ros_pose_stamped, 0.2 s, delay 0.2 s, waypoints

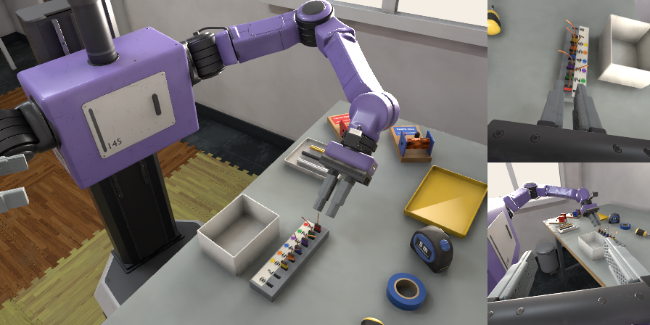R 298 -266 1037, 26 96 -13, 96 -25 9, 94. L 575 167 865, 13 -76 -63, -99 -17 0, 17. Camera 917 -266 1452, -62 45 -65, 64 77 -7
right_pose: {position: {x: 0.2980, y: -0.2662, z: 1.0372}, orientation: {x: -0.575, y: -0.483, z: -0.542, w: 0.377}}
right_gripper: {position: 0.0940}
left_pose: {position: {x: 0.5749, y: 0.1669, z: 0.8649}, orientation: {x: 0.691, y: -0.582, z: 0.328, w: 0.275}}
left_gripper: {position: 0.0174}

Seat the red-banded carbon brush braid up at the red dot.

right_pose: {position: {x: 0.2975, y: -0.2662, z: 1.0369}, orientation: {x: -0.575, y: -0.483, z: -0.543, w: 0.377}}
left_pose: {position: {x: 0.5438, y: 0.1871, z: 0.9362}, orientation: {x: 0.705, y: -0.595, z: 0.323, w: 0.213}}
left_gripper: {position: 0.0746}
